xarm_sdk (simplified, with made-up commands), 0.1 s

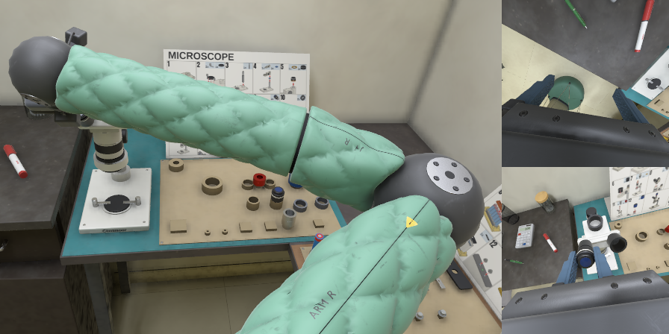R 745 -66 300, 70 19 -69, 24 -97 -2, 30. L 671 239 254, 0 0 -100, 50 -87 0, 110. Camera 117 -381 680, 81 0 -59, 7 -99 10
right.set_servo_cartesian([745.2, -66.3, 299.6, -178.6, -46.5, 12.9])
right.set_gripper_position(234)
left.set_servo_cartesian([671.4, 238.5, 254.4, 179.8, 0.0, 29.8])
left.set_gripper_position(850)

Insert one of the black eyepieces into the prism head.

right.set_servo_cartesian([747.5, -65.8, 298.2, -178.7, -46.6, 13.0])
right.set_gripper_position(3)
left.set_servo_cartesian([671.4, 238.4, 254.4, 179.8, 0.0, 29.7])
